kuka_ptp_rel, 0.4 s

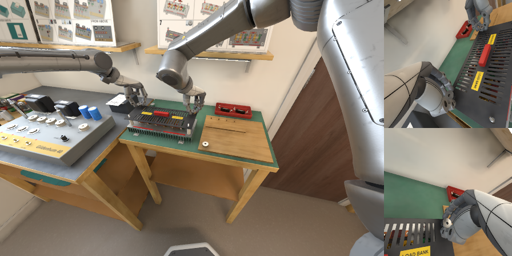R joints 129 31 -122 86 -77 74 -64, 633 -51 97, 1 1 -100, 65 -76 0, 18, tips 16 35 134, 26 69 135, 6 69 135, -11 45 61. L joints 104 65 -98 94 119 -43 -14, 718 211 97, 0 1 -100, -58 81 1, 18, tips 16 -34 134, 26 -68 135, 6 -68 135, -11 -45 61. Torso joints 563. Base. Head -5 41. Camera 140 -5 420, 75 -6 -65, -8 -100 0

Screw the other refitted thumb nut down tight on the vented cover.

R: PTP_REL {A1 -3.17, A2 -6.41, A3 -2.70, A4 -13.96, A5 13.45, A6 14.99, A7 16.38}
R: GRIP(3.5)
R: SET_thumb({thumb_x -0.9, thumb_y -10.5, thumb_z 3.8})
R: SET_index({index_x 0.3, index_y 4.9, index_z 1.0})
R: SET_middle({middle_x 0.5, middle_y 5.1, middle_z 1.9})
R: SET_ring({ring_x 0.0, ring_y 0.8, ring_z -1.0})
L: PTP_REL {A1 -7.70, A2 -9.03, A3 15.14, A4 -21.29, A5 12.37, A6 -28.39, A7 -40.84}
L: GRIP(3.5)
L: SET_thumb({thumb_x 0.0, thumb_y 10.7, thumb_z 3.1})
L: SET_index({index_x 1.0, index_y -6.4, index_z 1.9})
L: SET_middle({middle_x 0.1, middle_y -5.0, middle_z 1.6})
L: SET_ring({ring_x 0.0, ring_y -1.5, ring_z -0.2})
SET_base({forward -0.2, left 0.0, turn_left 0.04})
